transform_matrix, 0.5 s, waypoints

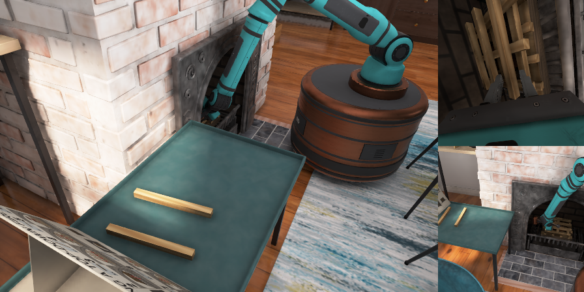R -580 -578 272, -67 11 -73, 74 17 -66, 36. Base. Camera 344 -1556 1100, -50 62 -60, 76 65 3
matrix: -0.048 0.736 -0.675 -0.580 0.979 0.167 0.113 -0.578 0.196 -0.656 -0.729 0.272; gripper: 0.036
base: 0.000 0.000 0.000

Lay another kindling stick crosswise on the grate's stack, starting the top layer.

matrix: -0.034 0.721 -0.692 -0.481 0.980 0.159 0.117 -0.534 0.194 -0.675 -0.712 0.342
